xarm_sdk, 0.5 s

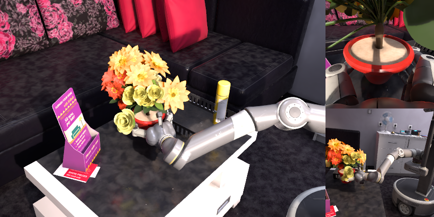R 359 843 580, 92 34 -17, 35 -94 0, 93, tips 0 -62 176, 30 63 178, 0 54 178, -30 50 178. Camera -694 863 1325, 84 -6 -54, -5 -100 3
arm.set_servo_cartesian([358.9, 842.6, 579.6, 178.9, -80.1, 21.4])
arm.set_gripper_position(521)
arm.move_thumb(0.0, -62.3, 176.0)
arm.move_index(30.3, 62.8, 177.6)
arm.move_middle(0.0, 54.4, 177.9)
arm.move_ring(-30.3, 50.0, 178.1)

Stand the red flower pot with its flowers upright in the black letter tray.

arm.set_servo_cartesian([363.6, 839.5, 609.4, 179.7, -80.1, 20.4])
arm.set_gripper_position(438)
arm.move_thumb(0.0, -36.8, 174.3)
arm.move_index(30.3, 54.2, 178.2)
arm.move_middle(0.0, 37.0, 176.2)
arm.move_ring(-30.3, 35.1, 176.3)
